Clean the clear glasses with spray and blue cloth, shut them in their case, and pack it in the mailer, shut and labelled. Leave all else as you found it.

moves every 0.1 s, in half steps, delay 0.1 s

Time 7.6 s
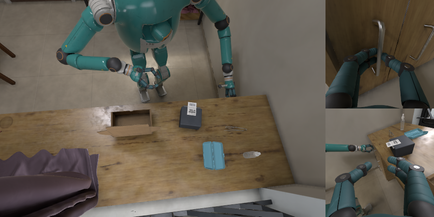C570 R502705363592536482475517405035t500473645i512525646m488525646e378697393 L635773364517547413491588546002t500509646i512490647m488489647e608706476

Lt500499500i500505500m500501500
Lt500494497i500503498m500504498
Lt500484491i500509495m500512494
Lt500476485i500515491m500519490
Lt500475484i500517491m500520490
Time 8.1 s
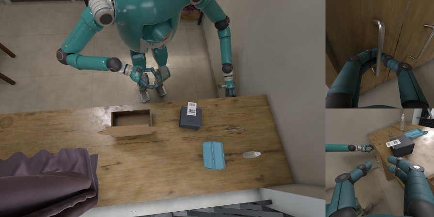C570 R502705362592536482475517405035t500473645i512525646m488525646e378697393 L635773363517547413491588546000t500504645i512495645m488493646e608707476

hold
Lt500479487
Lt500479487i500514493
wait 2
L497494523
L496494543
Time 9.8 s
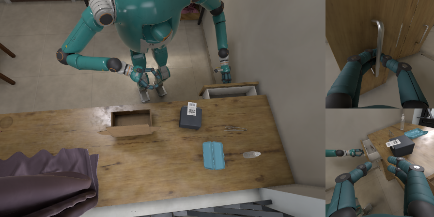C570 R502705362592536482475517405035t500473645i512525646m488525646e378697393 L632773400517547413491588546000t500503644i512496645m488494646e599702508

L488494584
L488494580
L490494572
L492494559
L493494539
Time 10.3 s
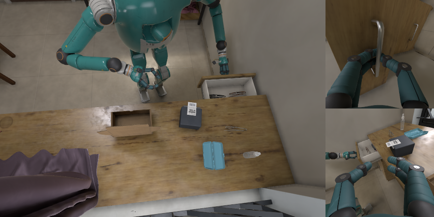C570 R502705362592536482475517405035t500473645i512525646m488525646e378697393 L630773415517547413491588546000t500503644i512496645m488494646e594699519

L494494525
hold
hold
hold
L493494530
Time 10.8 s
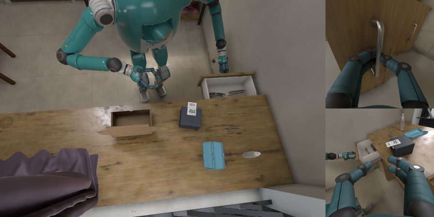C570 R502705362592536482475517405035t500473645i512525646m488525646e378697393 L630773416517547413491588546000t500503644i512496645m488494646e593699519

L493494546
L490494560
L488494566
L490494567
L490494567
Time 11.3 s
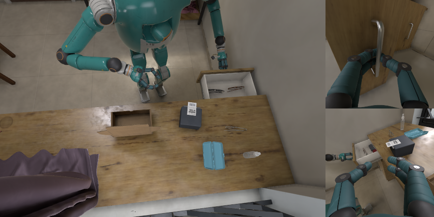C570 R502705362592536482475517405035t500473645i512525646m488525646e378697393 L629773427517547413491588546000t500503644i512496645m488494646e589696525

L488494568e469480538
L488494568e470482535
L488494568e471480534
L488494566e475478532
L489494558e477480528
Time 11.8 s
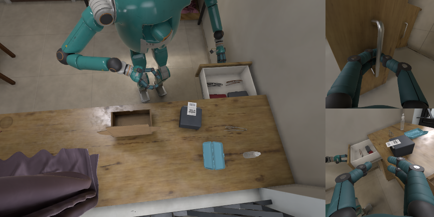C570 R502705362592536482475517405035t500473645i512525646m488525646e378697393 L627773440517547413491588546000t500503644i512496645m488494646e583693532

L491494550e481482523
L492494537e485484518
Le489488513
hold
hold
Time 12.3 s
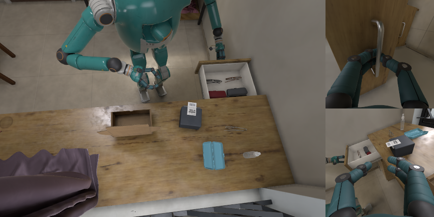C570 R502705362592536482475517405035t500473645i512525646m488525646e378697393 L627773445517547413491588546000t500503644i512496645m488494646e582691533

R530500515498498501500
R561502526498496504500e578576490
R579504534497496507500e604586486
R584504538495496508500e610572480
R587504538495494508500
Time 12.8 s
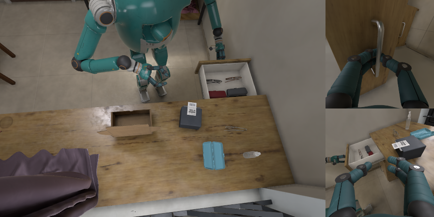C570 R519706369591539484478513403035t500473645i512525646m488525646e398714390 L627773445517547413491588546000t500503644i512496645m488494646e582691533

R587504536495494508500
R588504537497496507500
R588504537497496507500
R587504538495494508500
R587504538495494508500
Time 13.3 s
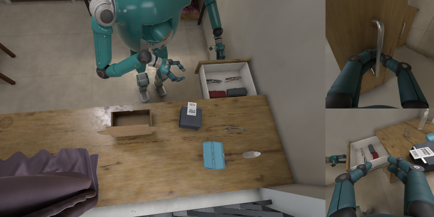C570 R544708379589545487482508402035t500473645i512525646m488525646e429722386 L627773445517547413491588546000t500503644i512496645m488494646e582691533

R588504537497494507500e597498494
R588504537497494507500e594492497
R587504538495496508500e593490502
R584504538496496505500e588488505
R577504535496494505500
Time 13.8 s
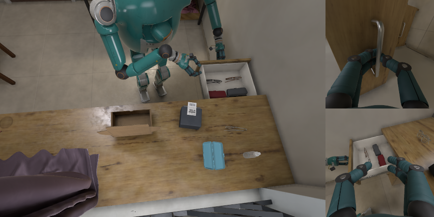C570 R568709389586550490486503401035t500473645i512525646m488525646e456720386 L627773445517547413491588546000t500503644i512496645m488494646e582691533

R571504532496494505500
R559502527498496504500
R546502521498498504500
R523500511
R505498504
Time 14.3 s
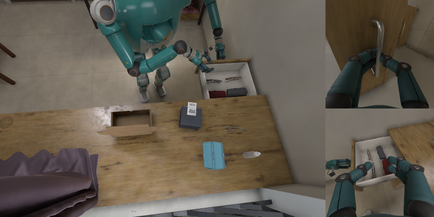C570 R583711395584553491489500401035t500473645i512525646m488525646e470717389 L627773445517547413491588546000t500503644i512496645m488494646e582691533

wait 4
R497498502
hold
R497498502
hold
hold
R472498477499508498500e477506493 L495494499
R445496452498518497500e454514490 L498494478
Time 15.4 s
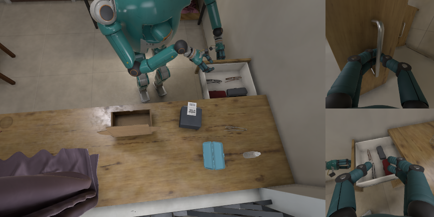C570 R582710395584553490489500401035t500473645i512525646m488525646e468717388 L627774445518547413491588546000t500503644i512496645m488494646e582691533

R430496435497522495500e442518493 L501492455t500478486
R427498427497524495500e440518497 L505492436
R426498425495526496500e439516500 L507492423
R426498425495526496500e440514501 L509490408
R427498423497526495500e439512504 L509490408
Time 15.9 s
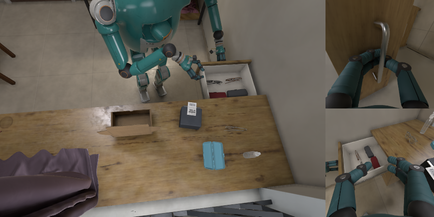C570 R563709376582548470467497406035t500473645i512525646m488525646e451722387 L628774434518548414490588547000t500502643i512501643m488498644e587695528

R425500424497524495500e442510505 L509490410
R426498425497524495500e445508506 L509490410
R426500425497526495500e448506506 L510490409
R426498425497526495500e449502508 L510490409
R426500425496526498500e451502509 L509490410
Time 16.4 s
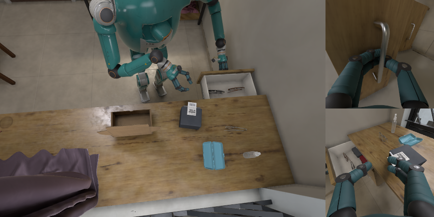C570 R542708355575543450446497416035t500473645i512525646m488525646e435724389 L630774415517548414490588547000t500502643i512501643m488498644e595700516

R426498425496526498500e454500509 L509490410
R428500424497526495500e457500510 L511490411
R426500425497526495500e459500509 L511490411
R425500426495526496500e463500509 L511490411
R426496428495526496500e467498511 L511490411
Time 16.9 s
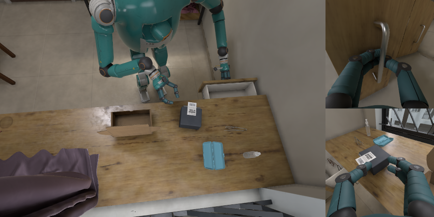C570 R522707334562539432427497432035t500473645i512525646m488525646e423724391 L632774396517548414491588547000t500502643i512501643m488498644e602703503

R423498432495526496500e468498513 L511490411
R419498437495526496500e467498515 L511490411
R412498441495528496500e468500517 L511490414
R409494448495528496500e470498520 L511490418
R409496455495526499500e471500522 L510490428
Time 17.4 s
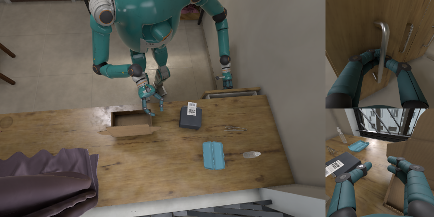C570 R499706316544533417412498452035t500473645i512525646m488525646e414723395 L633774377517548414491588547000t500502643i512501643m488498644e606706487

R405494460495528499500e471500525 L509490438
R401494464495528499500e472500527 L508490448
R403494472493526500500e472500531 L508490455
R401496480493528500500e473500533 L507490458
R398492487493528500500e472500536 L507490465
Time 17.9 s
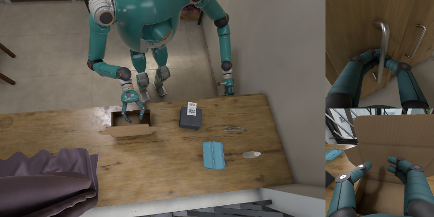C570 R471704306522527406403497476035t500473645i512525646m488525646e406723402 L634774368517548414491588547000t500502643i512501643m488498644e608706479

R399492491493526500500e474498537
R399492496491526501500e473498540
R398490501492526502500
R398492506494524501500
R398492506492524502500e477494542
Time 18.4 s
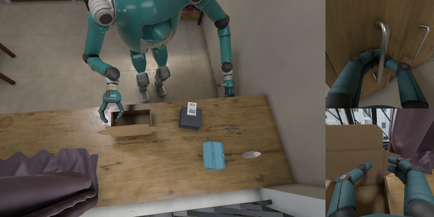C570 R442700305498520402400496501035t500473645i512525646m488525646e398722413 L634774366516548414491588547000t500502643i512501643m488498644e608706478

R398492506492524502500e479492539
R396492507494524501500e482494536
R398492506494526501500e488496533
R398492506492526502500e490494530
R398490506492524502500e491494527
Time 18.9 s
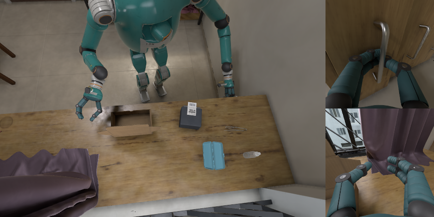C570 R413697307476513404403495524035t500473645i512525646m488525646e393720423 L634774366517548414491588547000t500502643i512501643m488498644e608706478

R398492506492524502500e493496523
R398492506492526502500e496498516
R398492506494524501500e497498511
R398492506494524501500e497498507
R398492506492526502500e497498502
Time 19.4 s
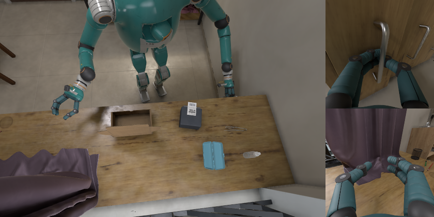C570 R384695309454506411411496545035t500473645i512525646m488525646e391718428 L634774366516548414491588547000t500502643i512501643m488498644e608706478

R398490506492526502500e498498497
R398490506493524500500e498498492
R400492505493524500500e497498488
R404492504492524502500e497498483
R414492505494520501500
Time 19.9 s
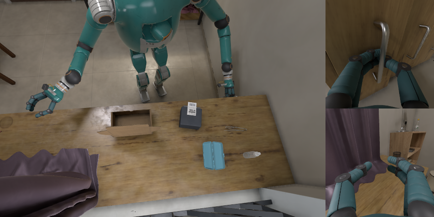C570 R355692311435499424424499565035t500473645i512525646m488525646e389717425 L634774366517548414491588547000t500502643i512501643m488498644e608706478

R429494503496516500500
R461496501498510501500
R487498498
R499500498
hold
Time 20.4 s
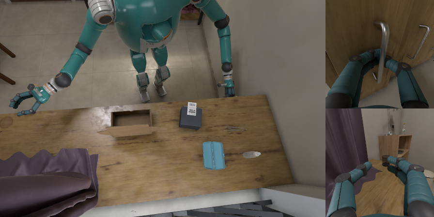C570 R342691312428497431431500572035t500473645i512525646m488525646e389717422 L634774366517548414491588547000t500502643i512501643m488498644e608706478

R502502499
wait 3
R502502496
R504502495
R502502496
hold
hold
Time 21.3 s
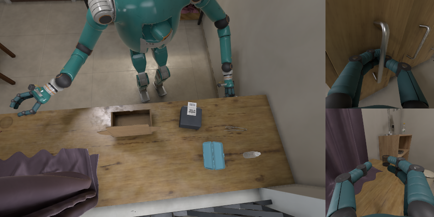C570 R343691312428497431431500572035t500473645i512525646m488525646e389717422 L634774366517548414491588547000t500502643i512501643m488498644e608706478

R487492529499512503500e504504510 L505490474
R474484561499524503500e508506521 L507490465
R468478578499528503500e510508524 L508490460
R465476585499530503500e510508524 L508490460
R462476587500532504500e508506521 L508490463
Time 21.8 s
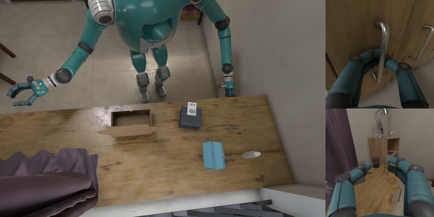C570 R336686328416495447447499585035t500473645i512525646m488525646e391719428 L635774362516548414491588547000t500501643i512501643m488498644e608706474

R462474587500534504500e508504516 L508490463
R463476586499534503500e507502515 L508490460
R464476587499534503500e505500516 L508490463
R462476587502534503500e501500513 L507490470
R463474586500532504500e500500512 L507490470497498499500
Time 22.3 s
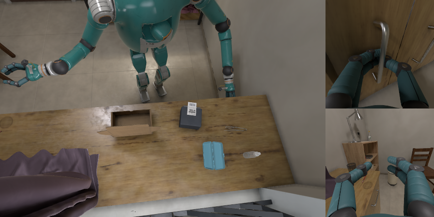C570 R324679354403492476476498597035t500473645i512525646m488525646e392719432 L635774359516548414491588547000t500501643i512501643m488498644e609706470

R462476584499532503500e497498511
R462476584500534504500e494494509
R464476583500534504500e492494510
R463476586499532503500e489492509
R462474584499532503500e488490507
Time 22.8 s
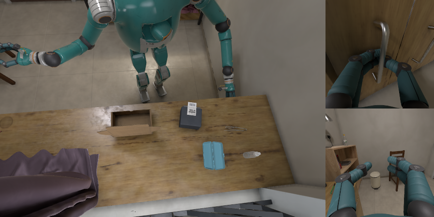C570 R313672379401489506506498600035t500473645i512525646m488525646e390718436 L635774359517548414491588547000t500501643i512501643m488498644e609706470

R462474584502534503500e485488507
R462476584502532503500e484486508
R460476585500532504500e481486507
R462474584500534504500e478482506
R462474584499534503500e475480506
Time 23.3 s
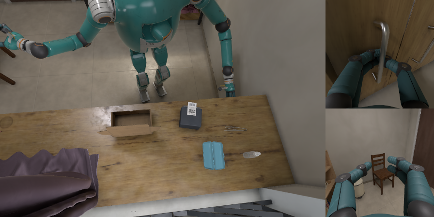C570 R302665405408485537537498593035t500473645i512525646m488525646e385714438 L635774359517548414491588547000t500501643i512501643m488498644e609706470

R463474581499530503500e475478506
R464478578499530503500e476478507
R467478572500528504500
R473482559501524502500
R485490533
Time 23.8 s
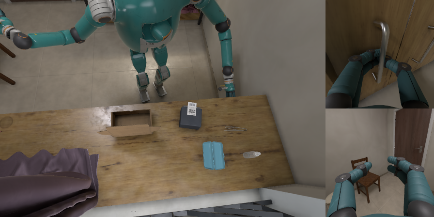C570 R292658426422483560561500579035t500473645i512525646m488525646e379708439 L635774359517548414491588547000t500501643i512501643m488498644e609706470

R495496508500504500500
hold
R503500493
hold
hold
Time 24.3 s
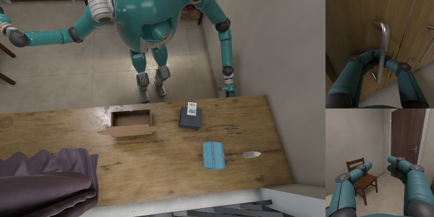C570 R292658428423483561562500578035t500473645i512525646m488525646e379708439 L635774359517548414491588547000t500501643i512501643m488498644e609706470

hold
hold
R501500495
R500498493
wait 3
R516498530501512502500 L504492488t500483490i500508496m500510495
R531494566501524502500e505500523 L500494504t500499497i500495500m500497499
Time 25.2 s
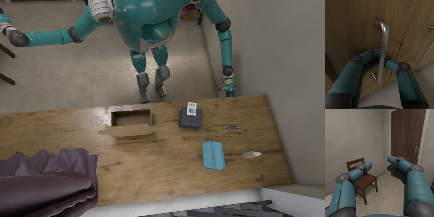C570 R292658428424483562563500578035t500473645i512525646m488525646e379708440 L635774359517548414491588547000t500501643i512501643m488498644e608706471

R538492585500530500500e506498529 L500494507t500517502i500480503m500484502
R539494595499534498500e507498526 L501496509t500518502m500480502
R541492597500536500500e505496527 L501498509t500525503i500481504m500482503
R539492595500536500500 L500502507t500515501i500481503m500484502
R539492595500536500500 L500500504t500507501i500483503m500488502
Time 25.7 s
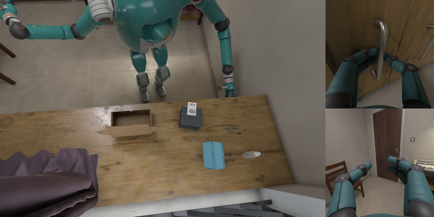C570 R303656454446483582584500555035t500473645i512525646m488525646e381707448 L635774361517547413491588546022t500522645i512485645m488482646e608707474

R539492595500534500500 L500496507t500501500i500484502m500489501
R538492594500534500500e508498521 L496484524i500486502
R539492591500534500500e506502510 L491474543m500496500
R534494582500530500500 L489468563i500500501m500503500
R528496569500526500500 L484464573i500506500m500505500
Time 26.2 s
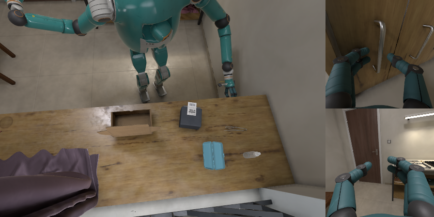C570 R314653480475483595597500526035t500473645i512525646m488525646e383707454 L634770369517547414491588546040t500526645i512467647m488470647e609704485

R516498542 L485460568i500508499
R505500511500504500500 L488468557m500503500
L494482532
hold
Li500501500
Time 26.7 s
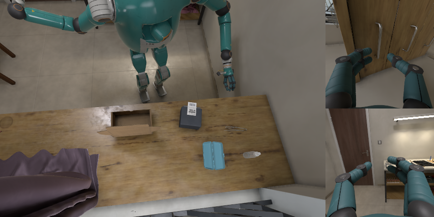C570 R318653487484483597599500516035t500473645i512525646m488525646e383706456 L631762383518547414490588546034t500526645i512475646m488475647e608698498

hold
L500498500
hold
R499500503
R498500504
R498500504
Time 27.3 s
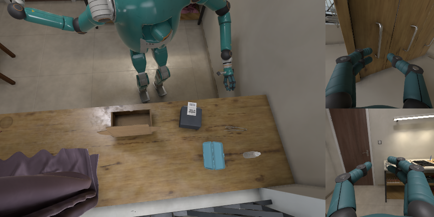C570 R317653488484483597599500517035t500473645i512525646m488525646e383706456 L631762383517547413491588546033t500526645i512475646m488475647e608698498

hold
hold
L500500500
R502502499e500506493 L499508503
R501508497502500499500e501520483 L498522504503500501500e502512499
R501518497e502532476 L498536504e504524500
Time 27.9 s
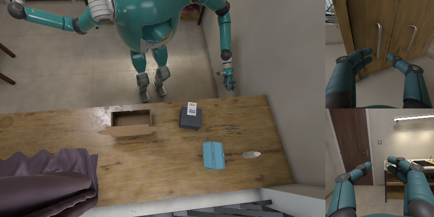C570 R317653487484482597599500517035t500473645i512525646m488525646e383708454 L631765384517548414490588547033t500526645i512475646m488475647e608700498

R501532497501500502500e503542475 L499540503e501538502
R500544500501500502500e505548478 L500544500500502500500e498546501
R501552502e508552479 L500550500e496552500
R501550502e506550482 L499546498e496550500
R500544500e502544487 L499540498e498544501
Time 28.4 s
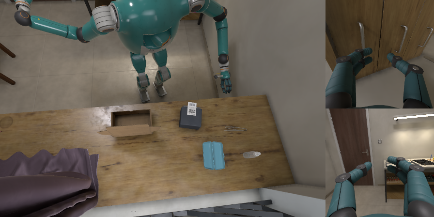C570 R318665487484481597599501517035t500473645i512525646m488525646e385721448 L631778384516549414490587548033t500526645i512475646m488475647e608712498

R498542501e501540490 L502534499e501540502
R498542501e501540490 L502536499e500540500
R500540500e501540490 L501534497e500540500
R500540500e501540490 L501536497e500540500
R500542500499500498500e502540492 L501536497e498540501
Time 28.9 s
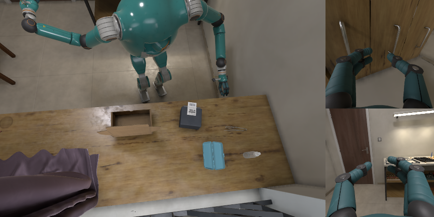C570 R317677487484481597599501517035t500473645i512525646m488525646e385732445 L631789384517549414490587548033t500526645i512475646m488475647e608723498

R500542500e502540492 L499538498e497542499
R500542500e502540492 L500538500e497540499
R500540500e502538492 L502536499e499538498
R501538502498500501500e502538492 L502536499497500499500e499538498
R501540502e501538490 L500538500e497538499
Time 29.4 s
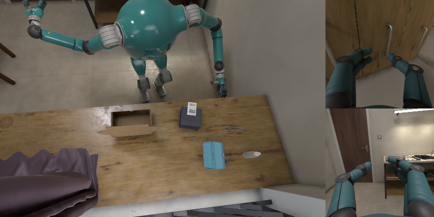C570 R317688487484482597599500517035t500473645i512525646m488525646e386743443 L631799384517548414491588547033t500526645i512475646m488475647e607734498

R500538500e501538490 L500536500e497538499
R500540500e501538490 L499536498e499538498
R500540500e501538490 L501536497e499538498
R500534500499500498500e498534489 L501528497e500534500
R498522501e496526490 L501518497e501524502
